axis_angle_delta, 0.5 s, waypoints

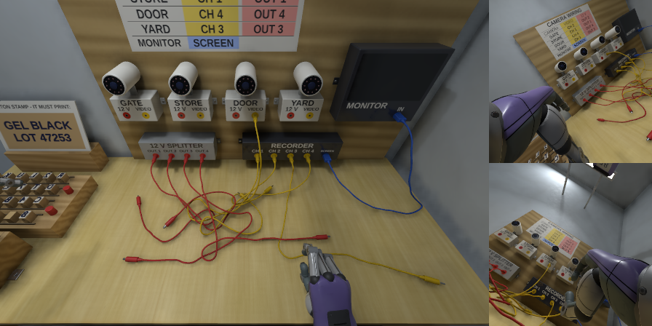R 355 -119 101, 94 8 -34, 34 3 94, 12, tips 17 28 107, 17 67 108, 6 43 74, -10 40 66. L 389 439 216, 34 -17 -93, -88 28 -37, 63, tips 15 8 124, 15 -96 127, 6 -43 74, -10 -40 66. Base. Head 0 43. Camera 177 0 515, 74 0 -68, 0 -100 0

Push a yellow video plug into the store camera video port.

right position: 0.0 0.0 0.0; gripper: 1.3; thumb: 0.0 0.0 0.0; index: 0.0 0.0 0.0; middle: 0.0 0.0 0.0; ring: 0.0 0.0 -0.1
left position: 4.1 -12.8 -3.3; rotation: -0.62 0.30 0.73 25.7; gripper: 3.1; thumb: 0.1 -2.4 -1.7; index: 0.1 1.9 -1.9; middle: -0.1 0.0 0.0; ring: 0.0 0.0 0.0
base: 0.0 0.0 0.0
